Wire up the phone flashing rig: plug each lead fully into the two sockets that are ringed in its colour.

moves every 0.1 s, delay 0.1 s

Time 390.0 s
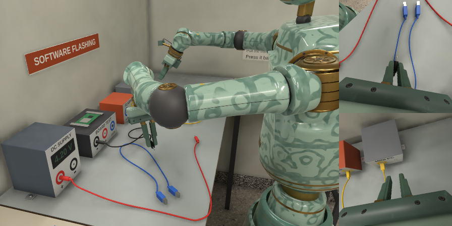C525 R491601566454588512525500597019e586557577 L490615435518595475406510468011e503558381

L488494491505518501500
L488495491505518502500
L488497491505518502500
L488497491504518502500
L487497491504519502500
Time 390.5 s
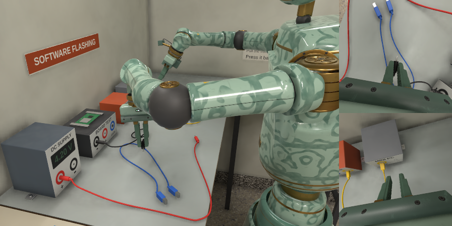C525 R491601566454588512525500597019e586557577 L483613430508598481400509503011e503554374

L487497491504519502500
L488498491503518503500
L488498491503518503500
L487498491503519503500
L487498491502519503500
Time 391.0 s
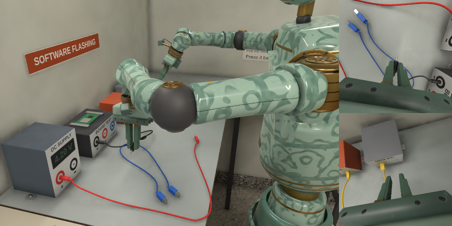C525 R491601566454588512525500597019e586557577 L476612426498599487407503537011e505552367

L487499491501518504500
L487499491501518504500
L487499491501519504500
L487500492501519504500
L487500492501518504500
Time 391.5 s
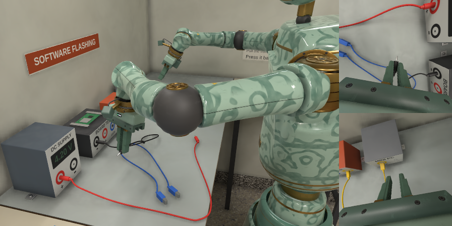C525 R491601566454588512525500597019e586557577 L468612421487599492426496567011e506551361

L487500492500518505500
L487501492499518505500
L487501492499519505500
L487501492499518505500
L487502492499518506500
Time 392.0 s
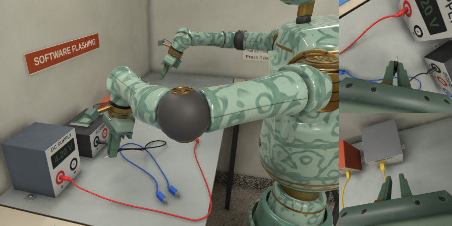C525 R491601566454588512525500597019e586557577 L461613417477597498454491588011e509551355

L486503493498518506500
L487502494498517505500
L492501496499510503500
hold
L501499500500500501500
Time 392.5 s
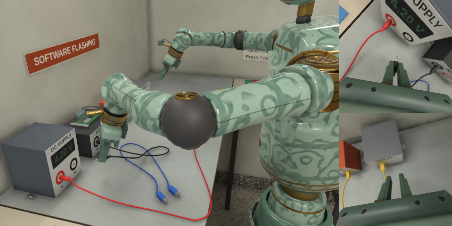C525 R491601566454588512525500597019e586557577 L455614414470595503479490597011e510552352

hold
hold
L494501497499508502500
L488503495497515505500
L486505495496518506500
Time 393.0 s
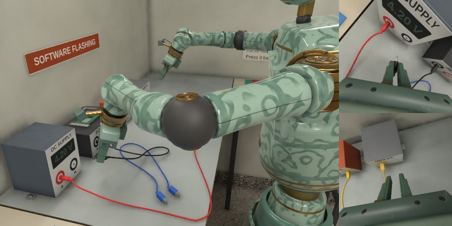C525 R491601566454588512525500597019e586557577 L453614414467594505487491599011e511552351

L487505496496518507500
L487506497496517507500
L488507498496516507500
L491506499497514506500
L494505500498510505500
